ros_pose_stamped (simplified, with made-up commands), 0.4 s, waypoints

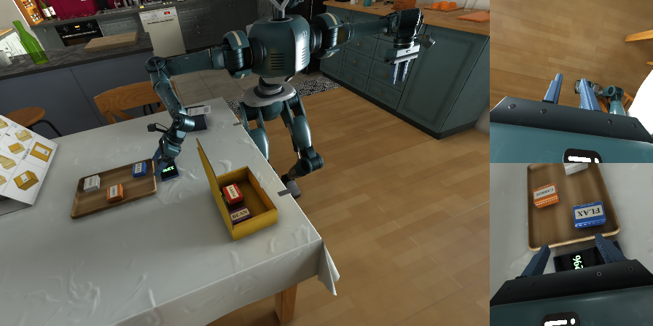R 255 -652 808, -1 -71 -71, -100 2 -1, 86. L 378 338 961, 14 1 -99, -1 -100 -1, 33. Base. Camera 1044 -530 1392, -72 22 -66, 36 93 -9
right_pose: {position: {x: 0.2554, y: -0.6521, z: 0.8080}, orientation: {x: 0.647, y: -0.659, z: 0.272, w: 0.271}}
right_gripper: {position: 0.0863}
left_pose: {position: {x: 0.3782, y: 0.3375, z: 0.9614}, orientation: {x: -0.997, y: 0.006, z: -0.072, w: 0.006}}
left_gripper: {position: 0.0334}
base: {forward: 0.0000, left: 0.0000, turn_left: 0.000}

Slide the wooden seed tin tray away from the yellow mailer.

right_pose: {position: {x: 0.2505, y: -0.6610, z: 0.7855}, orientation: {x: 0.647, y: -0.660, z: 0.271, w: 0.270}}
left_pose: {position: {x: 0.3783, y: 0.3374, z: 0.9613}, orientation: {x: -0.997, y: 0.006, z: -0.072, w: 0.006}}
base: {forward: 0.0002, left: 0.0002, turn_left: 0.000}
